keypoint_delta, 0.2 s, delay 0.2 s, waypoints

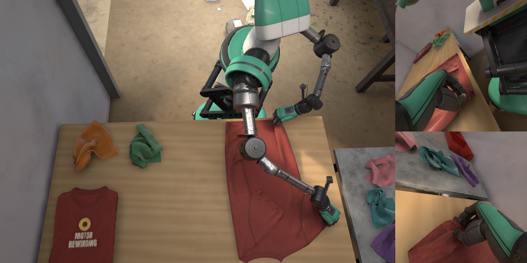R 593 1360 177, 2 100 0, 83 -1 -56, 16, tips 15 34 123, 21 64 125, 4 66 125, -13 63 122, -28 65 109. L 421 1324 649, -6 100 -1, 99 6 8, 0, tips 16 -44 122, 21 -58 125, 4 -56 125, -12 -52 122, -27 -54 109. Base. Camera 2176, 0 92 40, 100 0 0

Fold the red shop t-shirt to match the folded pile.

R498504501509499493483501511t503527488i500484495m500492497r500498500l500498500 L499501499504500500504500500t501486494i499513495m500503499r500499500l500500500 B500500501
